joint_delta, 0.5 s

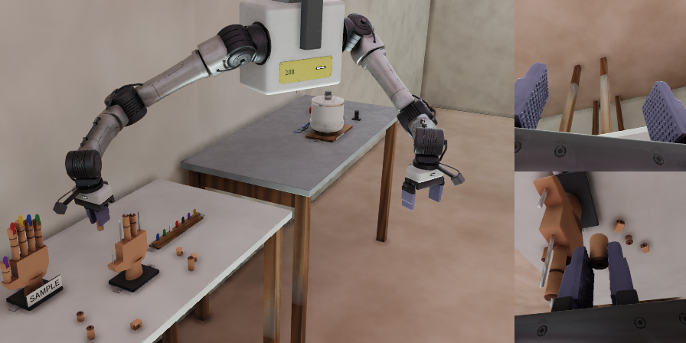R joints -40 55 43 76 70 -92 25, 154 -730 982, -10 18 -98, -87 -49 0, 18. L joints 48 9 -51 74 41 -101 45, 575 53 1013, 0 0 -100, 0 -100 0, 94. Torso joints 524. Camera 1620 -1139 1719, -79 49 -38, 53 85 0

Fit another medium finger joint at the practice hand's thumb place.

R611546380460508513543483 L500500500501500500500500
